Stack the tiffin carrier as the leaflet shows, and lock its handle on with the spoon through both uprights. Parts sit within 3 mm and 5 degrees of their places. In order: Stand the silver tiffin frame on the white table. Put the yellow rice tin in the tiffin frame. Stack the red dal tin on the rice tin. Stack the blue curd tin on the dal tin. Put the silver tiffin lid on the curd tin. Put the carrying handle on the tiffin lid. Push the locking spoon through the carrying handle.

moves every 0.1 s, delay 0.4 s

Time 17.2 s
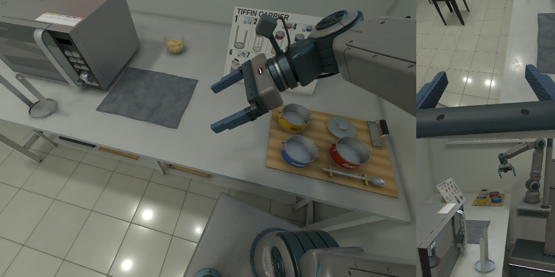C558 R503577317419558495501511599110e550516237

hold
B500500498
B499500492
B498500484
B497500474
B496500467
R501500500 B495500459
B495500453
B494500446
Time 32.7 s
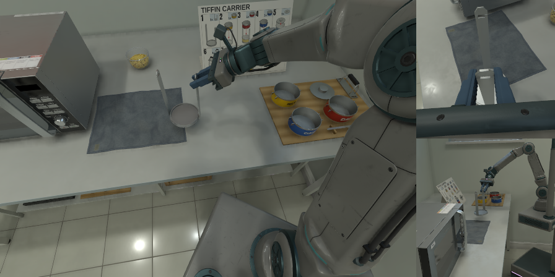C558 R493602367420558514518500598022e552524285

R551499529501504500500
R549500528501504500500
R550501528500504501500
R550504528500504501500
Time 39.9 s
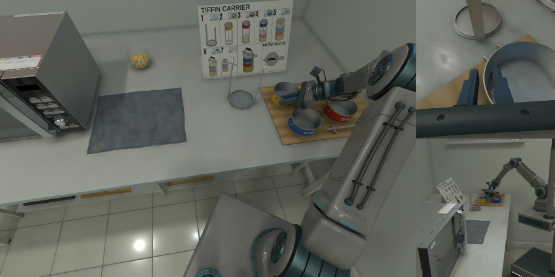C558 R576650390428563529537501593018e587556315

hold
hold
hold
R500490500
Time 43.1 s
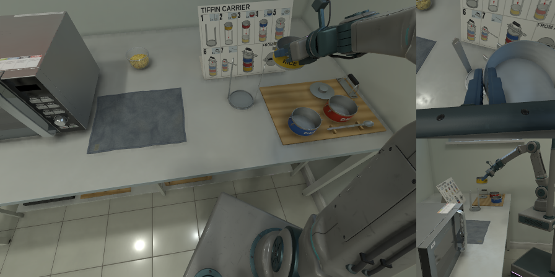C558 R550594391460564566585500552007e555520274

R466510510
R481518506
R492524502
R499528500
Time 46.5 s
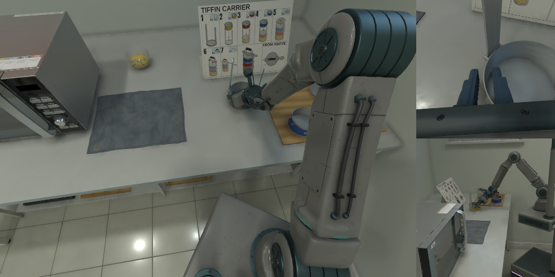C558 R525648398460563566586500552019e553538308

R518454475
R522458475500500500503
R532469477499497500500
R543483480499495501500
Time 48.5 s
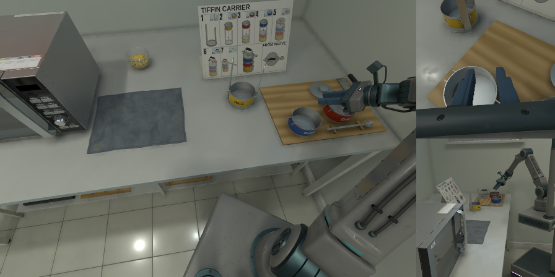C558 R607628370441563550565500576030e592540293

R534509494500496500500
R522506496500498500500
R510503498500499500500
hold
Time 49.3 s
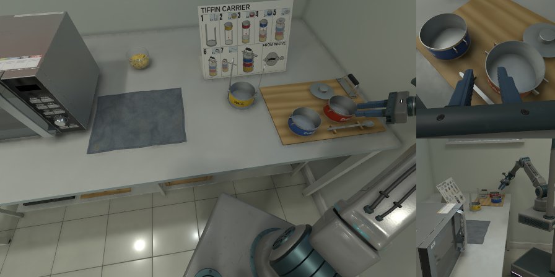C558 R637635365435563542554501584033e610558297

R487509509500500500494
R481515513
R480519513500500500492
R484521510500500500495
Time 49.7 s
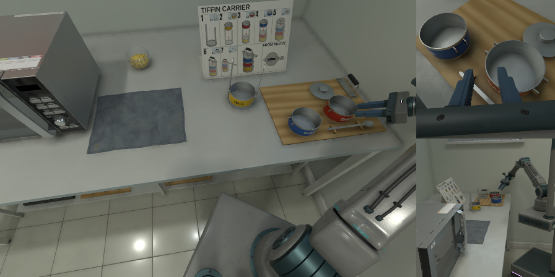C558 R636635365435563542554500584033e610558297

R490520506500500500496
R495518503
R496515502
R498509501
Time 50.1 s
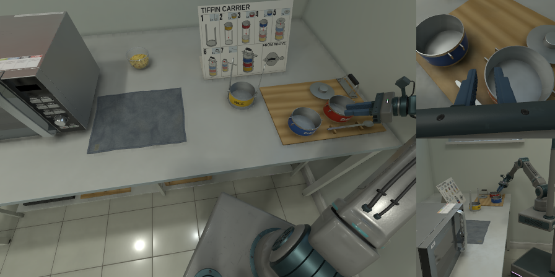C558 R629642370435563542554501584022e608559301

hold
hold
R500500500500500500492
hold
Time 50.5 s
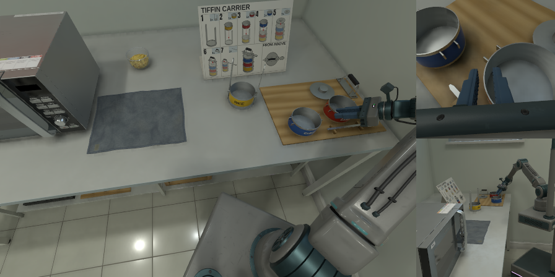C558 R627649371435563542554501584019e609562302

R500500500500500500495
hold
R500500500500500500497
hold
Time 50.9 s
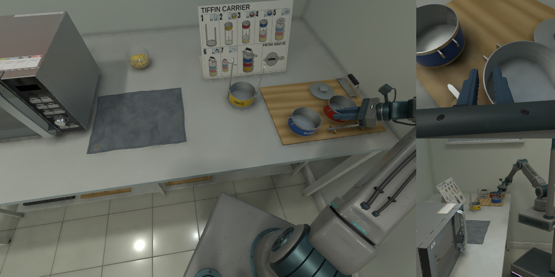C558 R627650371435563542554501584011e609562302

hold
hold
R500490500
R500479500
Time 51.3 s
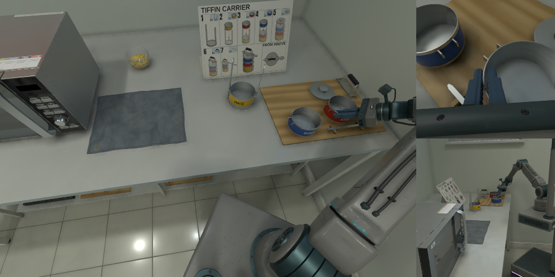C558 R627650371434563542554501584007e609562302

R500465500
R498456500
R491452502500502500500
R482454504500504500500
R470461508501506500500
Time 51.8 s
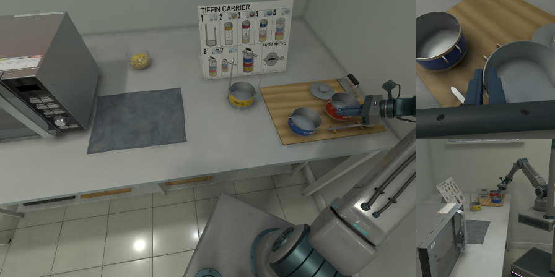C558 R627642371435563542554501584007e607558301

R461469510501508500500
R456474511500509500500
R455475510500509500500
R455476510500509500500
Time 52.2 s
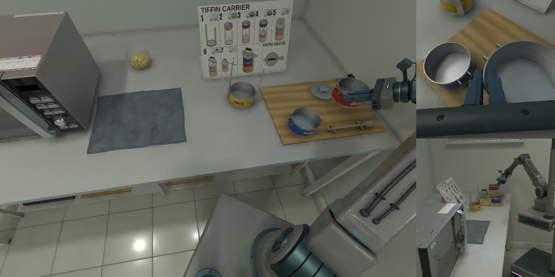C558 R619623373437563546559500581007e597545296

R455476511500509500500
R455477511500509500500
R455476510500509500500
R455476510500509500500
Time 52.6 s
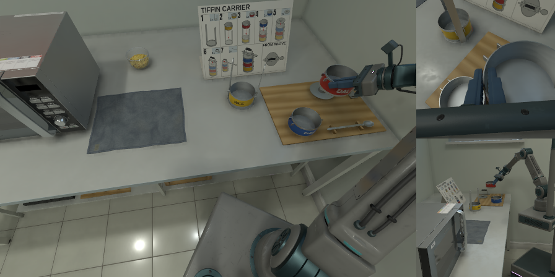C558 R600613378444563554569500572007e583533289

R456476510500509500500
R459478510500508500500
R463481509501507500500
R473486507501505500500
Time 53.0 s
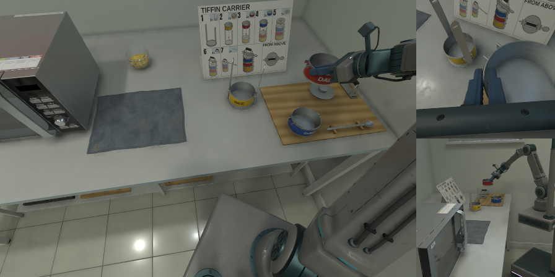C558 R581603382452563561578501562007e569524281

R483490504500504500500
R492494502
hold
R500500500
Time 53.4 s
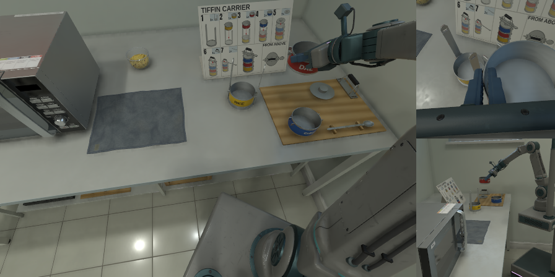C558 R566595386458563566585500553007e561521274

hold
R498500500
R490500502
R480500506
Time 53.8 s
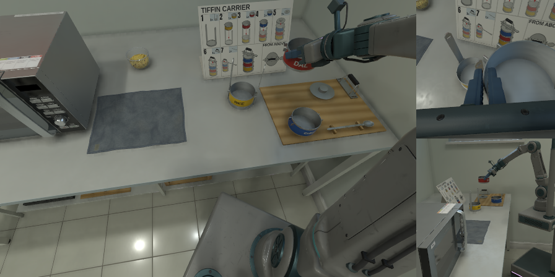C558 R564594387459563566586501552007e559520273

R467500510
R457500513
R451499514
R450499515
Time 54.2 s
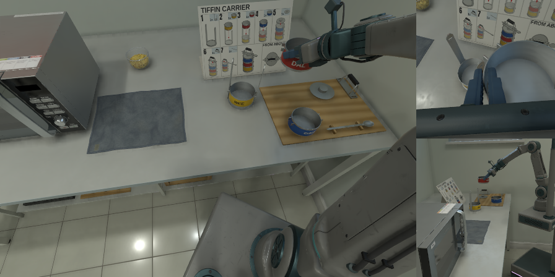C558 R560594388459563566585501552007e558520274

R451500515
R454503514
R466510510
R479518506
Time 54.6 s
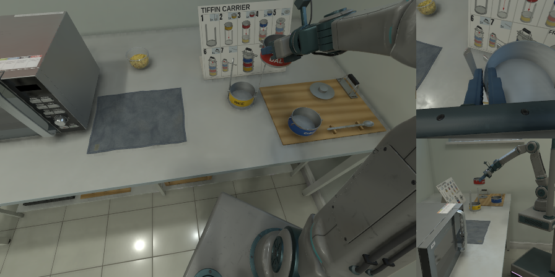C558 R540594394459563566585501552007e554520276

R491525502500501500500
R497527500
R501528499
R501529500
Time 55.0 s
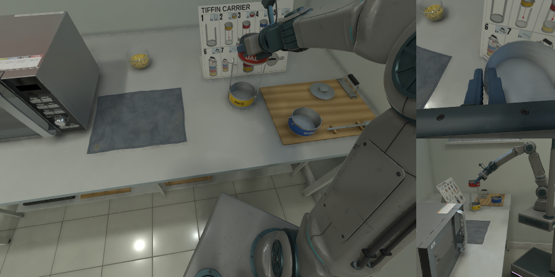C558 R525598398459563566585500552007e552522281

R501531500e506508516
R500533500
R500535499
R501536500
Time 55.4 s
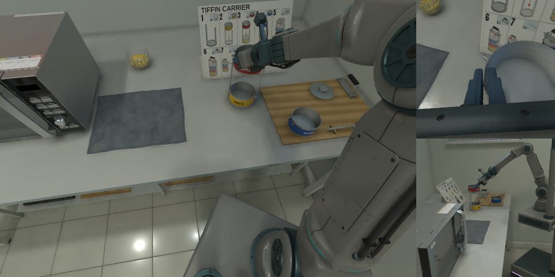C558 R525610399460563566586500551007e555525287

R500535500
R500533500
R500524499
R501516499
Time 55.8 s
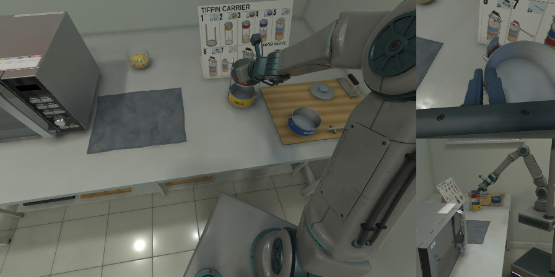C558 R525625399460563566586501551007e557529295

R500511500
R500509500
R500505500
hold
